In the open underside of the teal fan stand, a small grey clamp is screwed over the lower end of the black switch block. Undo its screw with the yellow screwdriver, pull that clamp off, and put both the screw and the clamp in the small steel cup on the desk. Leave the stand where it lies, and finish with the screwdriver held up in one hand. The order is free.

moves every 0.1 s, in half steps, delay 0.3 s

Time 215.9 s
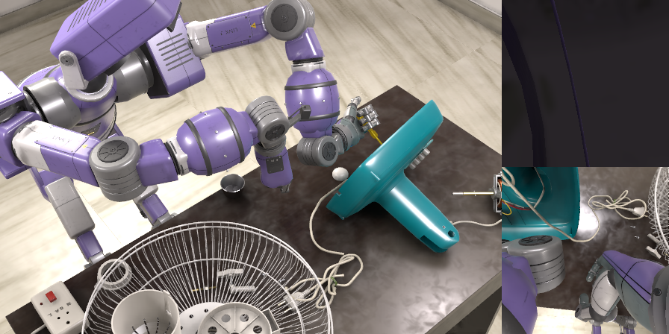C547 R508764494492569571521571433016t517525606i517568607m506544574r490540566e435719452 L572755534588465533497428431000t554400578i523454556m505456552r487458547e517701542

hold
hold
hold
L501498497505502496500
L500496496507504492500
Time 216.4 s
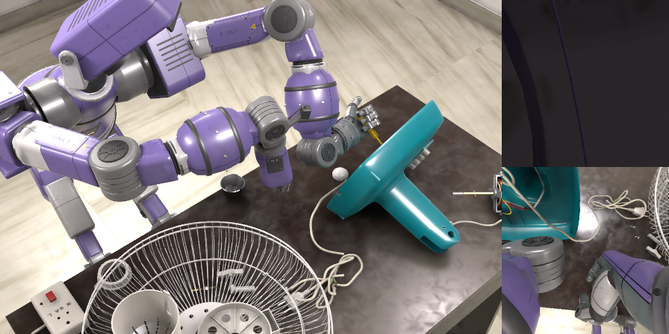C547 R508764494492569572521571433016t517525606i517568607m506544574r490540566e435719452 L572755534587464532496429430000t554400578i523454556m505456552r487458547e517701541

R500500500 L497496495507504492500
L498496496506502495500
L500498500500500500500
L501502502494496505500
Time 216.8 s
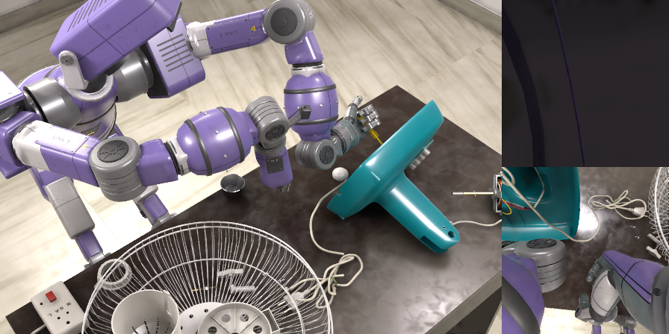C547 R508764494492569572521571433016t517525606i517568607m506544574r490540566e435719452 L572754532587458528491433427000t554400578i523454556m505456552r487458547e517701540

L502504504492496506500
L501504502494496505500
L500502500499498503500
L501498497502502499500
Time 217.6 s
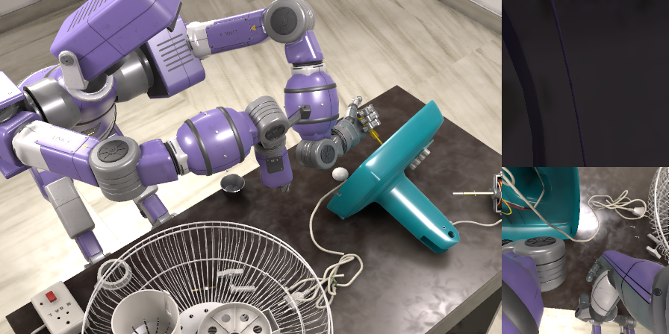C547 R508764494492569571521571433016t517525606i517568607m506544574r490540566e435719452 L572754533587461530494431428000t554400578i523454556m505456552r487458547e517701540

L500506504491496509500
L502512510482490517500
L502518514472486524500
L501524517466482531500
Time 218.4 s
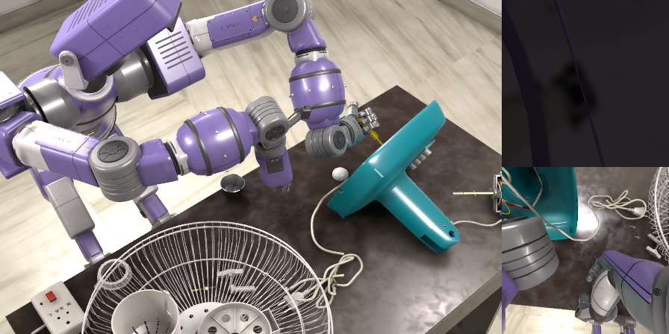C547 R508764494492569572521571433016t517525606i517568607m506544574r490540566e435719452 L572762537586496551525415453000t554400578i523454556m505456552r487458547e517701550

L488524503464476537500
L488522503464478537500
L487522500462478537500
L484524499460476538500
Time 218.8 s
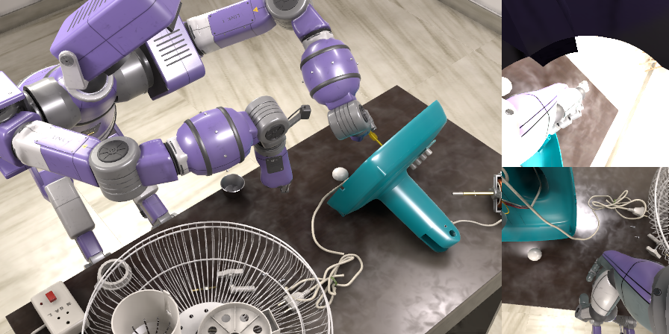C547 R508764494492569572521571433016t517525606i517568607m506544574r490540566e435719452 L569769539572534561554417483000t554400578i523454556m505456552r487458547e518703559

L483522497460476538500
L484520494461478536500
L483518492461480536500e505530520
L482516489461478536500e504532518
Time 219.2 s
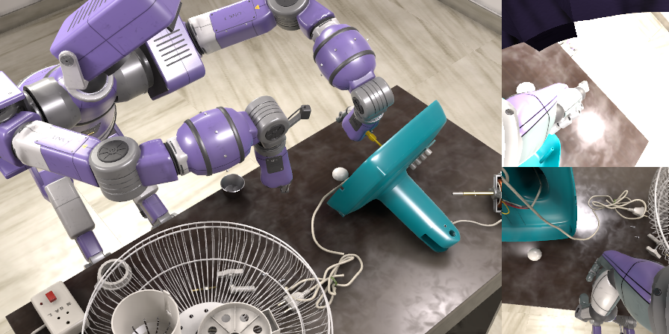C547 R508764494492569572521571433016t517525606i517568607m506544574r490540566e435719452 L565775538547568557575435516000t554400578i523454556m505456552r487458547e518707565

L480514490461478536500
L481512487461478536500
L480508485461478536500
L481508482461476536500
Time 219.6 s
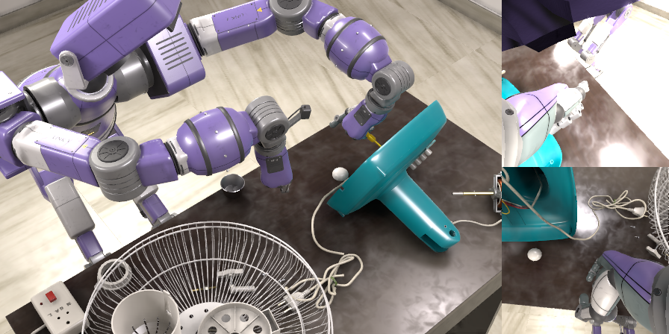C547 R508764494492569572521571433016t517525606i517568607m506544574r490540566e435719452 L560779536521588542583461541000t554400578i523454556m505456552r487458547e519713568

L480504481462476537500
L479498479463476539500
L480494481463476539500
L482492480463476539500
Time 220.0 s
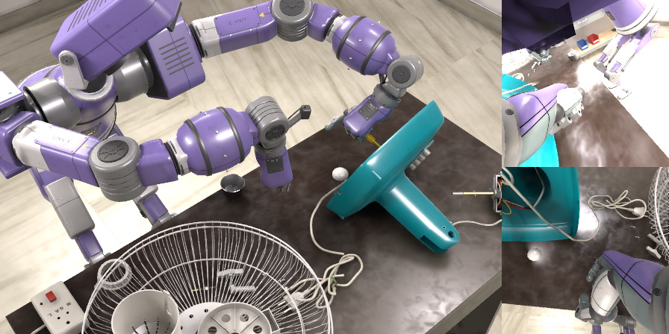C547 R508764494492569571521571433016t517525606i517568607m506544574r490540566e435719452 L555780531491598517580497561000t554400578i523454556m505456552r487458547e520719569

L484488479463476539500
L485484476463476539500
L488482479465474538500
L490482478466474540500
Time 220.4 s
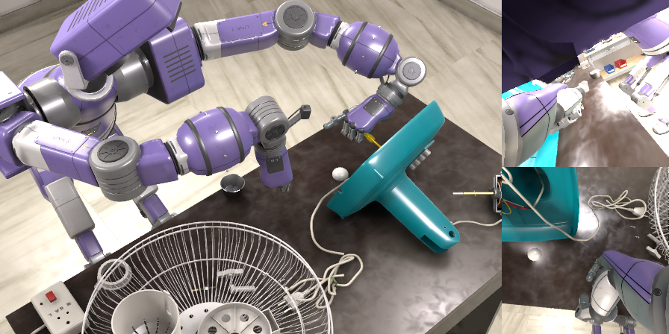C547 R508764494492569571521571433016t517525606i517568607m506544574r490540566e435719452 L550778525462592487563536569000t554400578i523454556m505456552r488458548e520725568

L490480478466472540500
L493476479465472538500
L498472481466470540500
L500472480469472538500
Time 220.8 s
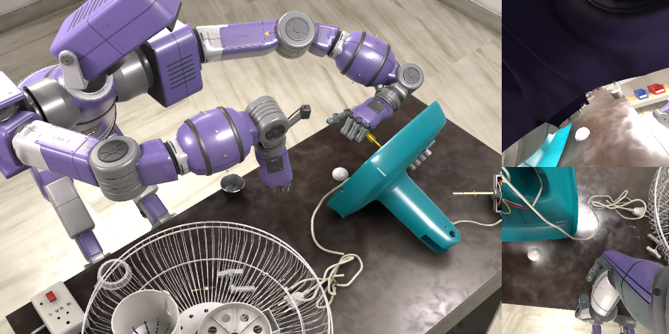C547 R508764494492569572521571433016t517525606i517568607m506544574r490540566e435719452 L546773519442567454531570564000t554400578i523454556m505456552r488458548e520732570

L501476484475476531500
L504480489482482524500
L503488497491490513500
L499496498495496504500
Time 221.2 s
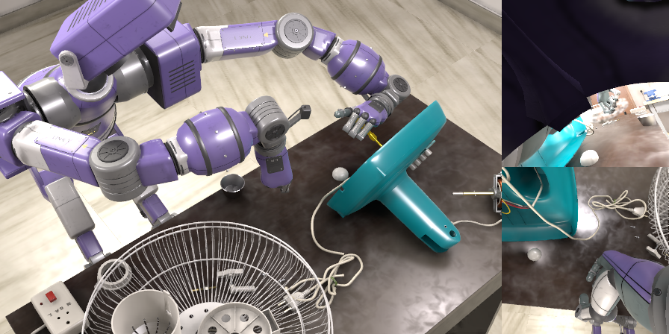C547 R508764494492569572521571433016t517525606i517568607m506544574r490540566e435719452 L546767514438543434503585553000t554400578i523454556m505456552r488458547e518735575

L500500500
hold
hold
hold
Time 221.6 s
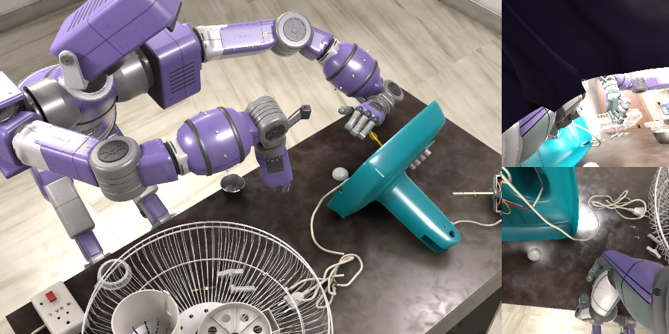C547 R508764494492569572521571433016t517525606i517568607m506544574r490540566e435719452 L546765514439536430495587549000t554400578i523454556m505456552r488458547e518736576

L499502503509506491500
L496504506517514485500
L497506508523518483500
L500504509521516484500
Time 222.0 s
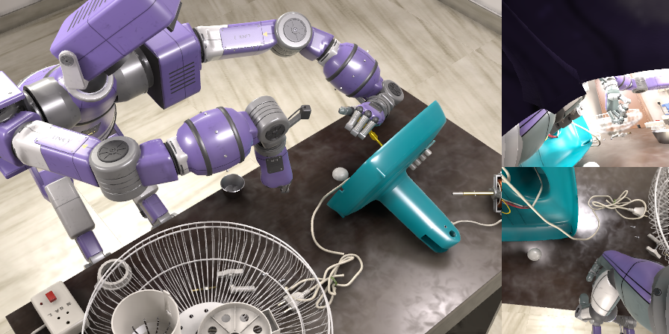C547 R508764494492569572521571433016t517525606i517568607m506544574r490540566e435719452 L546766514438541433500585552000t554400578i523454556m505456552r488458547e518735576

L497500508513510490500
L493496508
L491496509503502497500
L492500512506506493500
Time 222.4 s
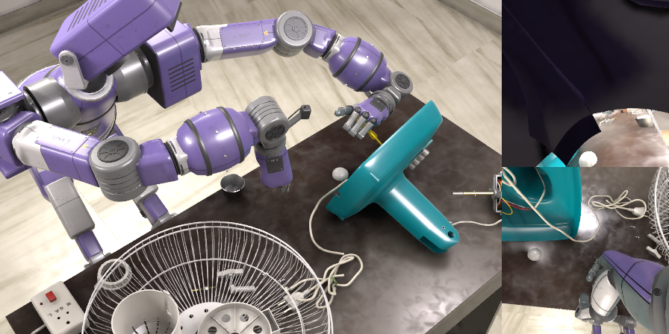C547 R508764494492569572521571433016t517525606i517568607m506544574r490540566e435719452 L546767516436553445512578561000t554400578i523454556m505456552r487458547e519733574

L497512517516518477500
L502526523528530461500
L509534529544542442500
L518538538555548428500
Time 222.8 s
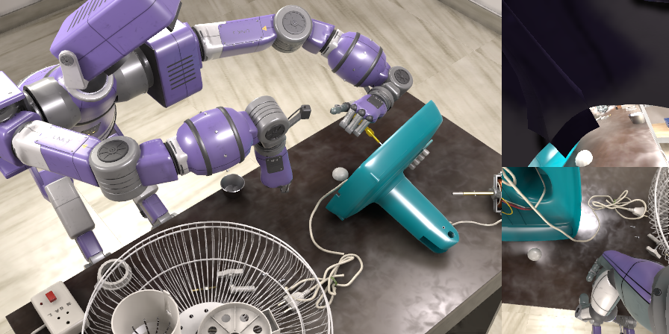C547 R508764494492569572521571433016t517525606i517568607m506544574r490540566e435719452 L544769520439566456527570566000t554400578i523454556m505456552r487458547e519731575

L527532540559550422500
L535522541562548419500
L539506537566546423500
L542492533571546425500
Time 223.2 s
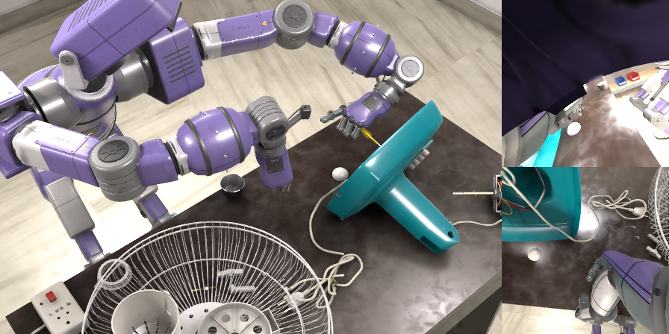C547 R508764494492569572521571433016t517525606i517568607m506544574r490540566e435719452 L550778530475597504574516565000t554400578i523454556m505456552r487458547e519722571

L538478524573544429500
L538470520575544428500
L535464513573542429500e494448459
L531460505572542431500e496458449
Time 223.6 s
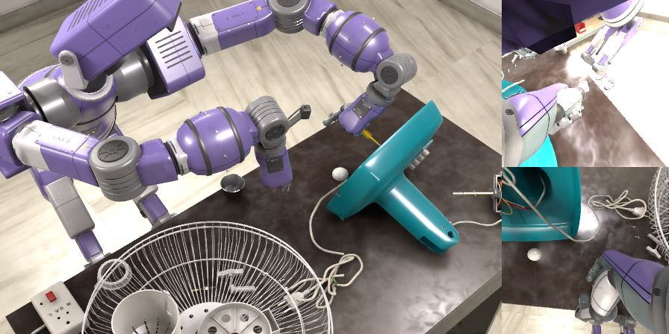C547 R508764494492569572520571433016t517525606i517568607m506544574r490540566e435719452 L559776538528584546582454534000t554400578i523454556m505456552r487458547e518710570

L527458496573544429500
L523458487571546430500
L516464482564542437500
L511470482553536449500
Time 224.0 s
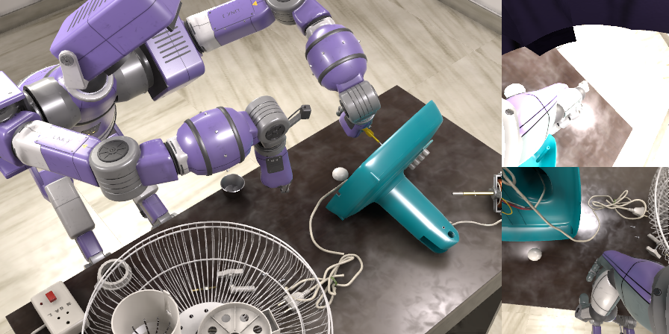C547 R508764494492569571520571433016t517525606i517568607m506544574r490540566e435719452 L569765540576526560548415476000t554400578i523454556m505456552r487458547e517700560

L506480484538526463500
L501486488526518475500
L499492494514508487500
L499498498
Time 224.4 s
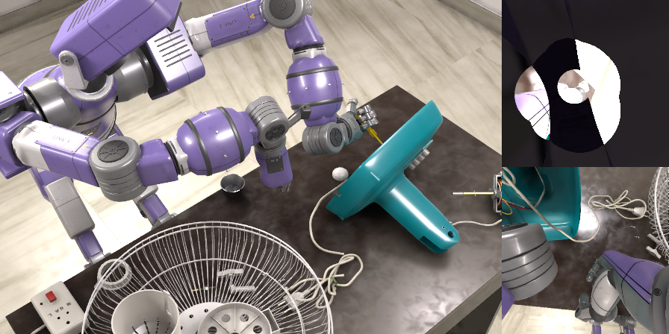C547 R508764494492569571521571433016t517525606i517568607m506544574r490540566e435719452 L572756535589474537503423437000t554400578i523454556m505456552r487458547e516698545

hold
hold
L500504500499500503500
L500506500497500503500
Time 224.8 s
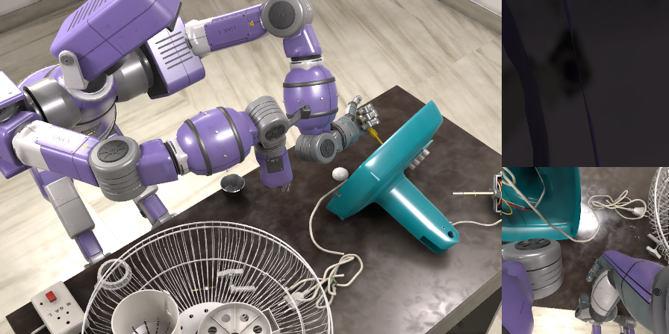C547 R508764494492569571521571433016t517525606i517568607m506544574r490540566e435719452 L572755534589466532497427432000t554400578i523454556m505456552r487458547e516698542

L500506500
hold
hold
hold
L502498499
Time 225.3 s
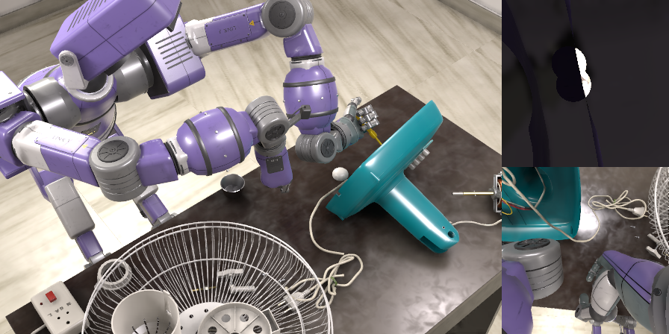C547 R508764494492569572521571433016t517525606i517568607m506544574r490540566e435719452 L572756534589468532498426433000t554400578i523454556m505456552r487458547e516698542

hold
L501498497502500499500
L501498497504500498500
L501498497505502496500
L501498497505502496500
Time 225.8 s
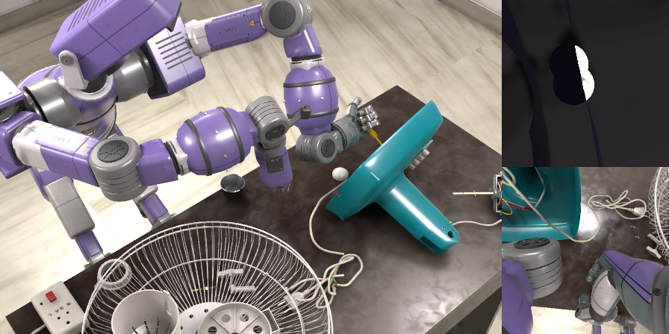C547 R508764494492569572521571433016t517525606i517568607m506544574r490540566e435719452 L572756534589467532497426432000t554400578i523454556m505456552r487458547e516698542

L500500500500500500500
L501504502495498504500
L502506504494496505500
L502504504494496505500
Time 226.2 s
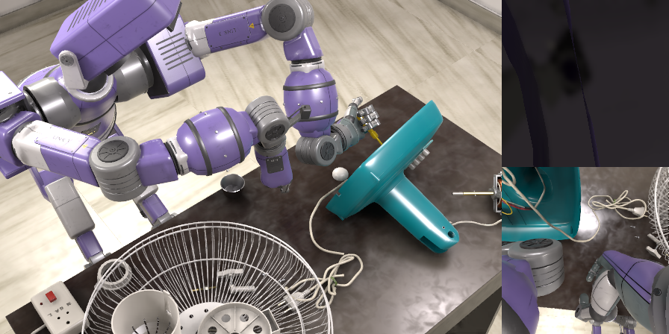C547 R508764494492569572521571433016t517525606i517568607m506544574r490540566e435719452 L573755534589465531496428431000t554400578i523454556m505456552r487458547e516699540

L502500499498500501500
L501498497504502498500
L501498497504502498500
hold
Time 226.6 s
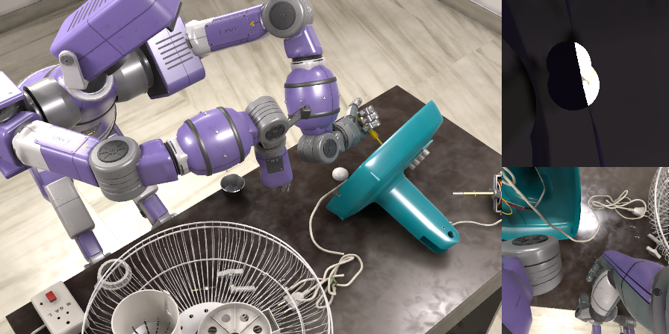C547 R508764494492569572521571433016t517525606i517568607m506544574r490540566e435719452 L573756534589469534499425434000t554400578i523454556m505456552r487458547e516699542

hold
hold
L499504503494494505500
L501512506485490516500
L500518509474484525500
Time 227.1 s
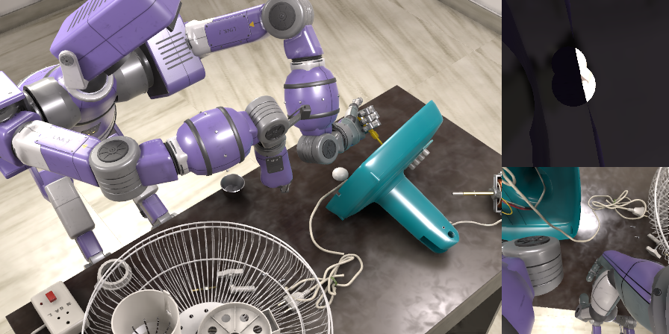C547 R508764494492569572521571433016t517525606i517568607m506544574r490540566e435719452 L573756534589468532498426433000t554400578i523454556m505456552r487458547e516699541

L499522512467478533500
L496526511466476536500
L493526510464476537500
L491524509464476537500
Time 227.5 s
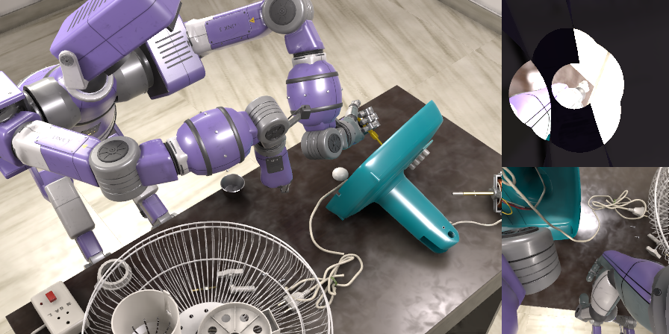C547 R508764494492569572521571433016t517525606i517568607m506544574r490540566e435719452 L573759536589485544514418444000t554400578i523454556m505456552r488458547e516698548

L490524507464476537500
L488524503466476536500
L487522501464476537500
L486522498463478535500
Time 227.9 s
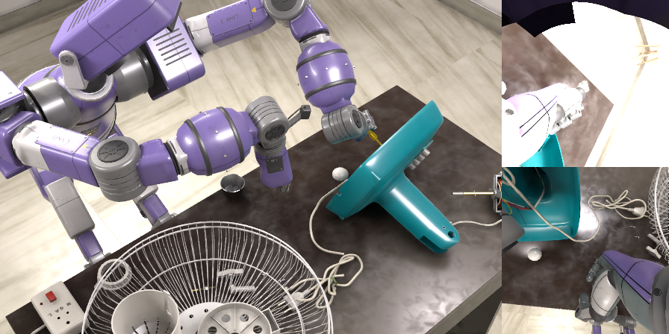C547 R508764494492569572521571433016t517525606i517568607m506544574r490540566e435719452 L570767538577526559548416476000t554400578i523454556m505456552r487458547e517700557

L485522496463478535500
L484522494463478535500
L484520494461478536500
L482516491461478536500
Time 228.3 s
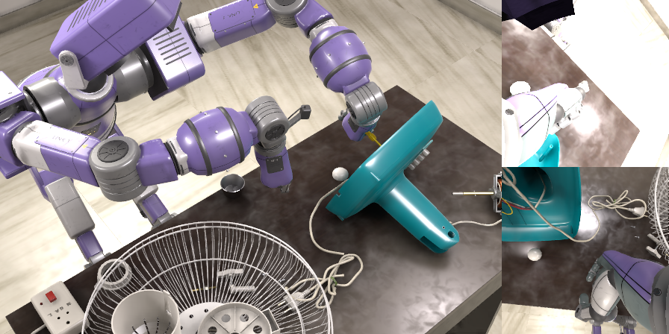C547 R508764494492569572521571433016t517525606i517568607m506544574r490540566e435719452 L566773538555560558570429507000t554400578i523454556m505456552r488458547e518705563

L480516490461478536500
L481512487462478533500
L481510487461476536500
L480508485460476536500
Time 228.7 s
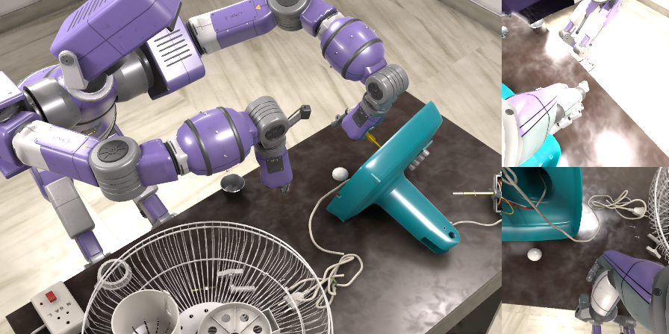C547 R508764494492569572521571433016t517525606i517568607m506544574r490540566e435719452 L561778536528585544582455536000t554400578i523454556m505456552r488458548e518710567

L481506482461478534500
L480502481463478535500
L480498481464476537500
L482494480464476537500
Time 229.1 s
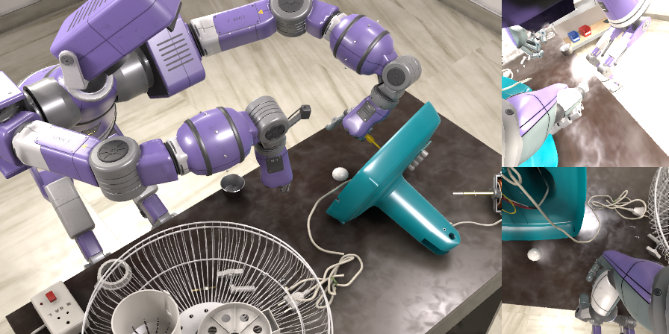C547 R508764494492569571521571433016t517525606i517568607m506544574r490540566e435719452 L556780532498598521581490557000t554400578i523454556m505456552r488458548e519716569

L484490481463474539500
L486486480463474539500
L488486479464474537500
L488484479464474537500
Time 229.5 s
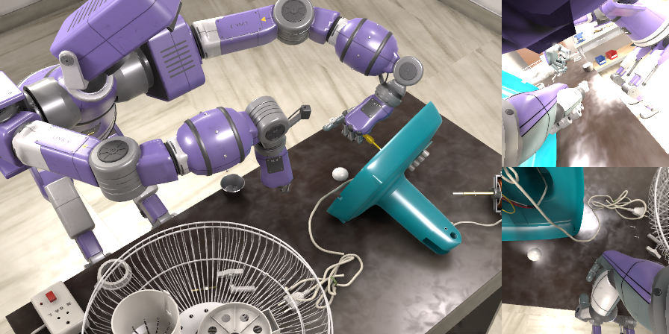C547 R508764494492569571521571433016t517525606i517568607m506544574r490540566e435719452 L551779526469595493568527568000t554400578i523454556m505456552r488458548e520723569

L488480479464474537500
L491478480464474537500
L495476480465472538500
L498474481467472537500
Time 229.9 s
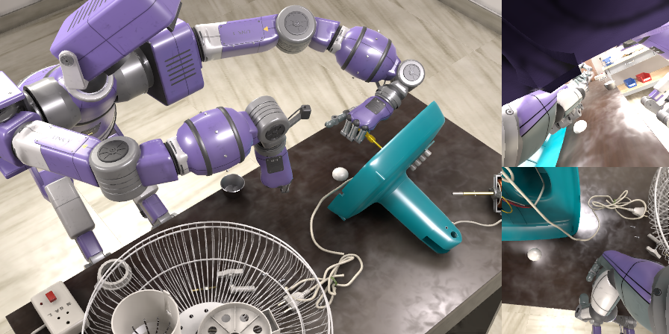C547 R508764494492569571521571433016t517525606i517568607m506544574r490540566e435719452 L548776521451580467546557568000t554400578i523454556m505456552r488458548e520729570

L501474482468472537500
L501476484475476531500
L502480490482482524500
L502490495490490511500
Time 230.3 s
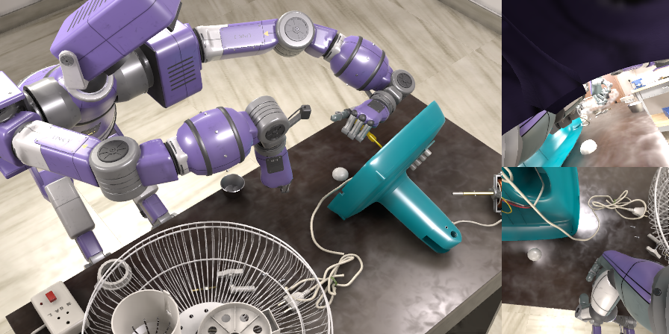C547 R508764494492569572521571433016t517525606i517568607m506544574r490540566e435719452 L546769515440550437510582556000t554400578i523454556m505456552r488458548e519734574

hold
hold
hold
L500502504507504492500
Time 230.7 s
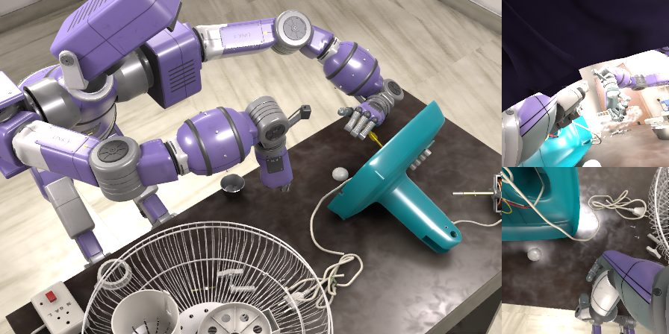C547 R508764494492569572521571433016t517525606i517568607m506544574r490540566e435719452 L547766513441537429496587549000t554400578i523454556m505456552r488458547e518735576

L499504507516510486500
L499504507519514484500
L500504509518514487500
L497500508511510490500
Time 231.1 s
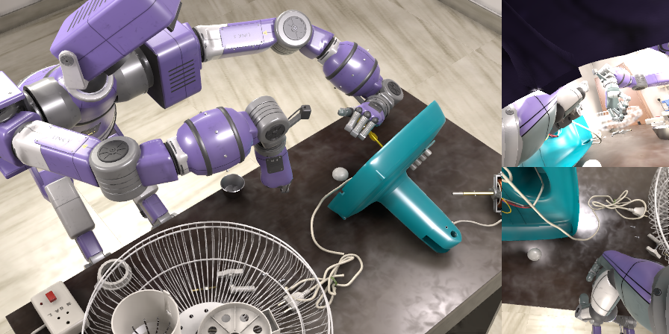C547 R508764494492569572521571433016t517525606i517568607m506544574r490540566e435719452 L546767514440542432500585552000t554400578i523454556m505456552r488458547e518734576

L494496507
L491496509503502497500
L491500513505504491500
L497510517515516475500
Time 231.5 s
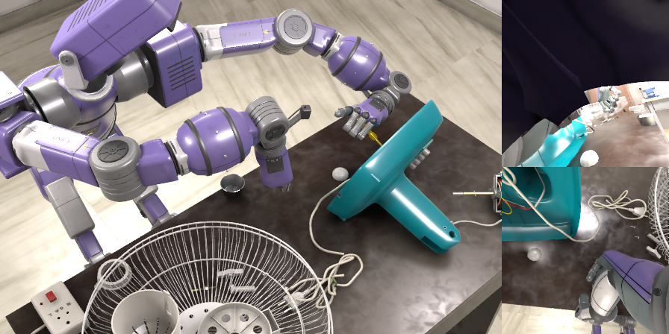C547 R508765494492569572521571433016t517525606i517568607m506544574r490540566e435719452 L546768516438553442511579560000t554400578i523454556m505456552r488458548e519732575

L502524523529528458500
L510534531545542440500
L516538539558548429500
L526532541563548422500
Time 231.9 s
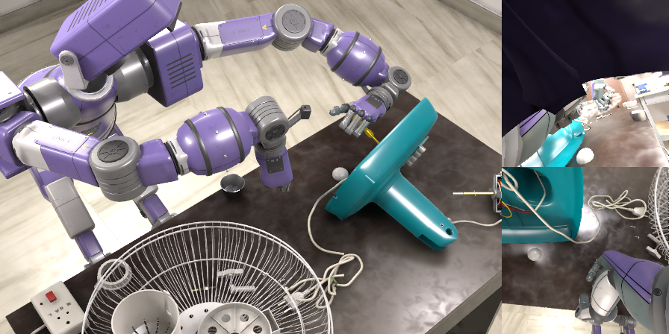C547 R508764494492569572521571433016t517525606i517568607m506544574r490540566e435719452 L545771520443569456531568567000t554400578i523454556m505456552r488458547e519729575

L534524539564548420500e493450508
L539508537569548422500
L540490534574544426500
L539476526575544430500
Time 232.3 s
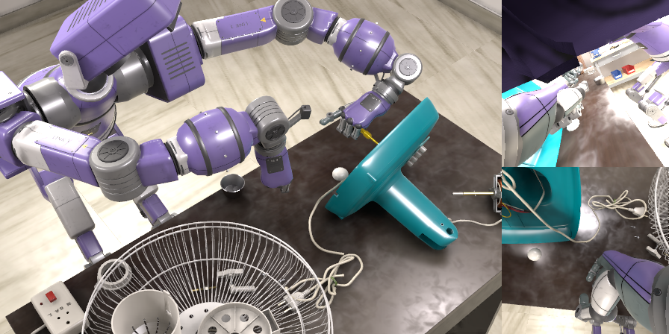C547 R508764494492569572521571433016t517525606i517568607m506544574r490540566e435719452 L550778529477597502573516567000t554400578i523454556m505456552r488458547e518719573

L538468520579544428500
L535464513579544428500e496450453
L531460505574544431500
L527458496574546431500
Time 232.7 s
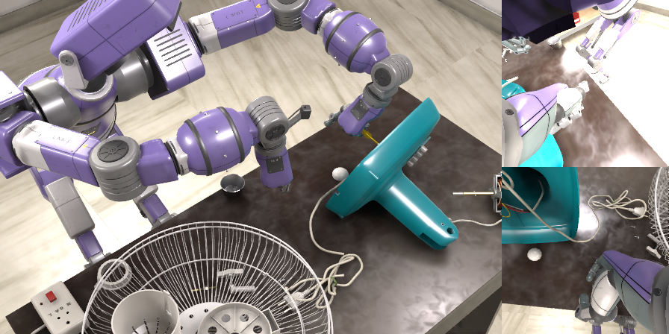C547 R508764494492569572521571433016t517525606i517568607m506544574r490540566e435719452 L561775538536579550579446528000t554400578i523454556m505456552r488458547e517707569

L521458488572544431500
R500500500 L516464482564540439500
L510470480556536450500
L504478485540526464500
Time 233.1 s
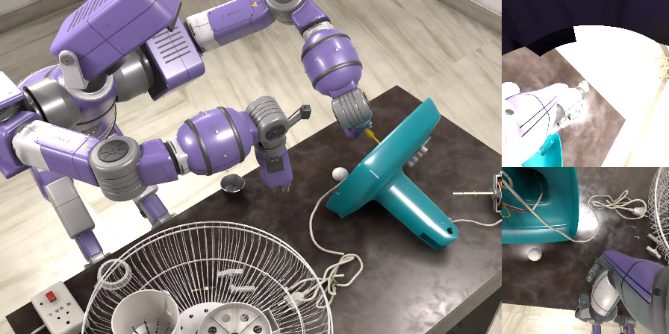C547 R508764494492569571521571433016t517525606i517568607m506544574r490540566e435719452 L569764539581516557540414467000t554400578i523454556m505456552r487458547e516699555

L501486488526518475500
L499494494514510487500
hold
L500500500
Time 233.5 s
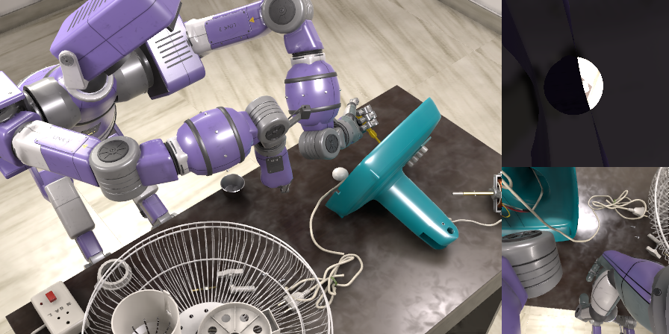C547 R508764494492569571521571433016t517525606i517568607m506544574r490540566e435719452 L572756534589469534500426433000t554400578i523454556m505456552r487458547e516698541

hold
hold
L498500501
L495498504
L494496507502500499500
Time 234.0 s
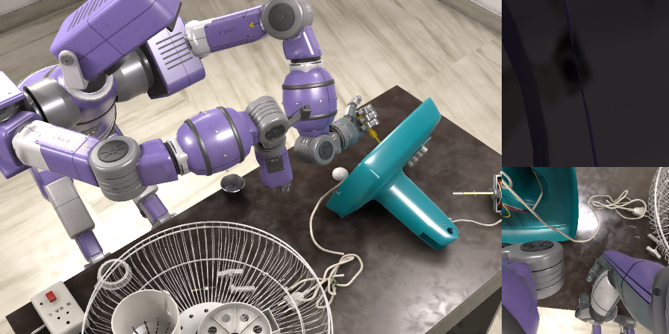C547 R508764494492569572521571433016t517525606i517568607m506544574r490540566e435719452 L572755534589465530495428430000t554400578i523454556m505456552r487458547e516698541

L496494506504500498500
L498496505505500496500
L501498502505500496500
L503502501504502498500
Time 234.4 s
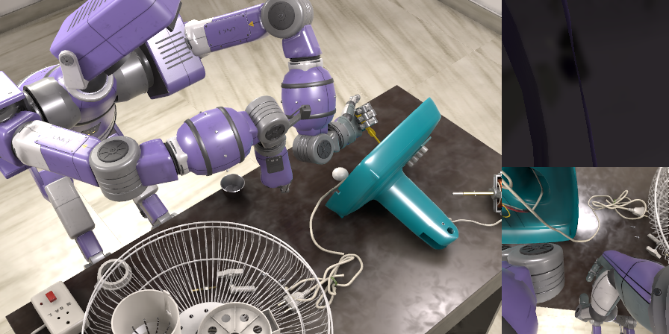C547 R508764494492569572521571433016t517525606i517568607m506544574r490540566e435719452 L571754535589464529495429430000t554400578i523454556m505456552r487458547e515698541

L502502499504502498500
L500500500502500499500
hold
hold
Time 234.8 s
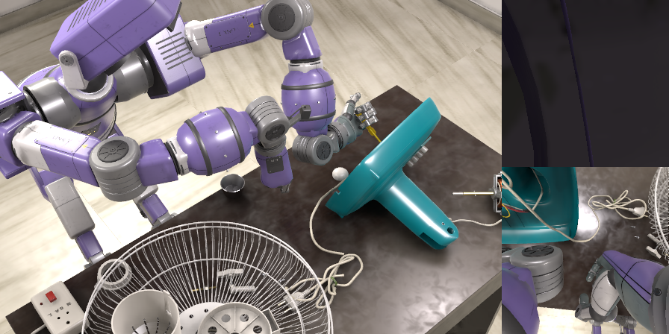C547 R508764494492569572521571433016t517525606i517568607m506544574r490540566e435719452 L571754535588461527492432427000t554400578i523454556m505456552r487458547e516698540

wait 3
L499500498502500499500
L500500496503502497500
L500498496505502496500
L501498497505502496500
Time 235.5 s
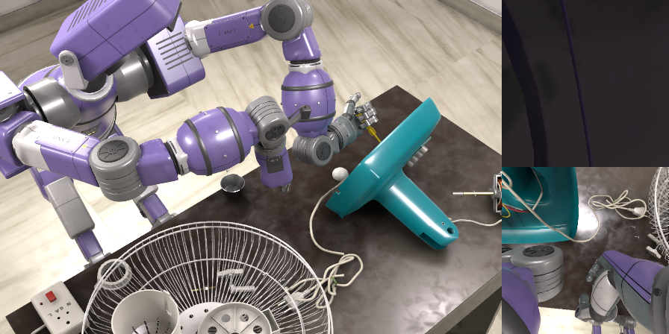C547 R508764494492569572521571433016t517525606i517568607m506544574r490540566e435719452 L571754535588461528493432427000t554400578i523454556m505456552r487458547e516699540

L500500500500500500500
L501502502495498504500
L501502502492496506500
L501504502494498505500
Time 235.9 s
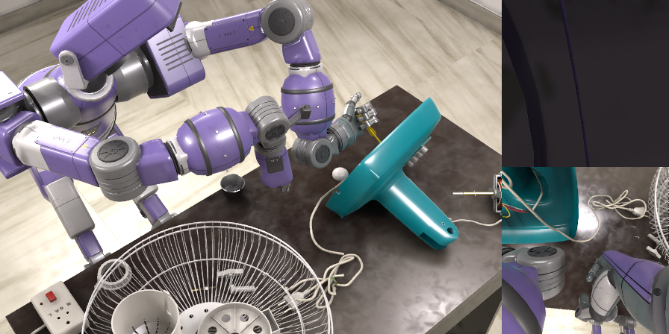C547 R508764494492569572521571433016t517525606i517568607m506544574r490540566e435719452 L571754534587459526490434426000t554400578i523454556m505456552r487458547e516699538

L500502500498500501500
L501498497504502498500
hold
L501500497502500499500
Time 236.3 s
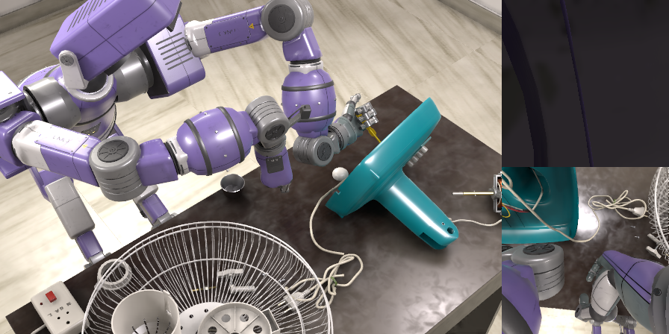C547 R508764494492569572521571433016t517525606i517568607m506544574r490540566e435719452 L571755535588463529494431428000t554400578i523454556m505456552r487458547e516699540

hold
L500500500
hold
hold
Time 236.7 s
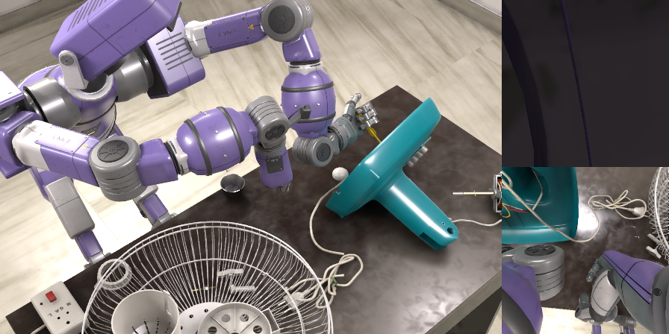C547 R508764494492569571521571433016t517525606i517568607m506544574r490540566e435719452 L571754534588461527492432427000t554400578i523454556m505456552r487458547e516699539

L502506504492496506500
L502512508483490515500
L501518513472482524500
L500524515464478532500
L498526514461476534500
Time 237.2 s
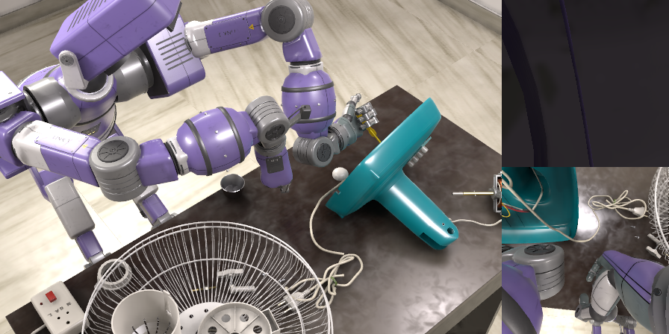C547 R508764494492569572521571433016t517525606i517568607m506544574r490540566e435719452 L572756535589467532498428431000t554400578i523454556m505456552r487458547e516698542

L495526513461476536500
L493526510460476536500
L492526506460476538500
L490524502464478537500
